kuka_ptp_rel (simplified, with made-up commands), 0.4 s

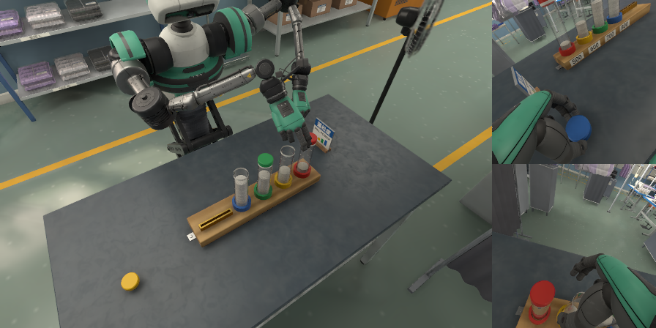R joints 96 6 -69 77 49 -85 83, 603 113 235, 6 32 -95, 98 -20 -1, 64, tips 15 7 124, 24 86 125, 6 85 125, -10 41 63, -22 40 56. L joints 42 112 -63 134 102 -18 3, 356 304 31, -7 -27 -96, -96 28 0, 38, tips 15 -20 124, 24 -74 125, 5 -72 125, -10 -40 62, -21 -40 56. Torso joints 219. Base. Camera 1017 -330 786, -56 35 -75, 53 85 0

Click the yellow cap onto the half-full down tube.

R: PTP_REL {A1 -1.52, A2 13.52, A3 2.22, A4 11.92, A5 0.60, A6 -4.36, A7 3.08}
R: GRIP(63.2)
R: SET_ring({ring_x 0.0, ring_y -0.6, ring_z 1.6})
R: SET_little({little_x 0.2, little_y -0.2, little_z 3.2})
L: PTP_REL {A1 -0.28, A2 1.02, A3 15.30, A4 5.14, A5 -7.73, A6 -8.76, A7 22.53}
L: GRIP(22.7)
L: SET_ring({ring_x 0.2, ring_y -0.5, ring_z -3.8})
L: SET_little({little_x -0.9, little_y -0.3, little_z -2.6})
